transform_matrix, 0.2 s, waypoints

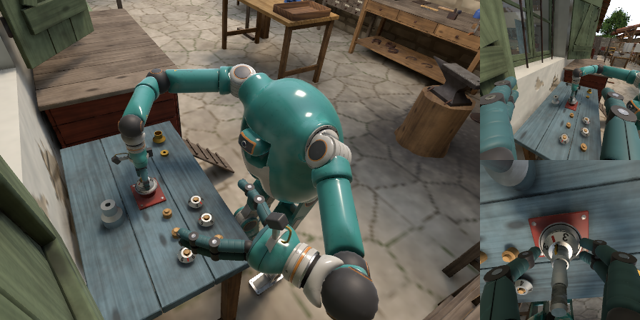R 511 -136 82, 0 1 -100, -8 -100 -1, 60, tips 0 -39 146, 12 38 146, -12 38 147. L 471 359 452, 35 -93 -7, -93 -36 2, 126, tips 0 75 145, 12 -74 147, -12 -74 147. Base. Camera 612 625 852, -41 -61 -68, -86 51 6
right matrix: 0.996 -0.084 0.001 0.511 -0.084 -0.996 0.014 -0.136 0.000 -0.014 -1.000 0.082; gripper: 0.060; thumb: 0.000 -0.039 0.146; index: 0.012 0.038 0.146; middle: -0.012 0.038 0.147
left matrix: 0.040 -0.934 0.355 0.471 -0.055 -0.356 -0.933 0.359 0.998 0.018 -0.066 0.452; gripper: 0.126; thumb: 0.000 0.075 0.145; index: 0.012 -0.074 0.147; middle: -0.012 -0.074 0.147
base: 0.000 0.000 0.000

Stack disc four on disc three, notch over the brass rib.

right matrix: 0.996 -0.084 0.001 0.511 -0.084 -0.996 0.014 -0.136 0.000 -0.014 -1.000 0.107
left matrix: 0.040 -0.934 0.355 0.471 -0.055 -0.356 -0.933 0.359 0.998 0.017 -0.066 0.452
